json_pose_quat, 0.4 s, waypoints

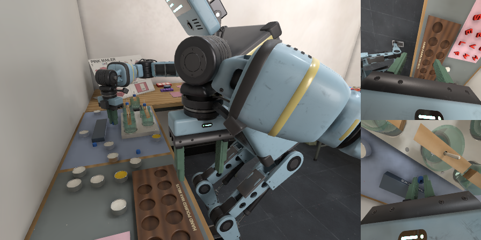R 535 -229 34, 0 0 -100, -71 71 0, 15. L 344 390 163, 0 0 -100, 100 -1 0, 70. Base. Camera 467 688 408, -25 -88 -40, -96 28 -2
{"right": {"position": [0.535, -0.229, 0.034], "rotation": [0.001, -0.383, 0.924, 0.000], "gripper": 0.015}, "left": {"position": [0.344, 0.390, 0.163], "rotation": [0.000, -0.710, -0.705, 0.000], "gripper": 0.070}, "base": [0.000, 0.000, 0.000]}

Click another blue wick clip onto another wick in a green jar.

{"right": {"position": [0.502, -0.234, 0.121], "rotation": [-0.002, -0.578, 0.816, 0.001], "gripper": 0.007}}
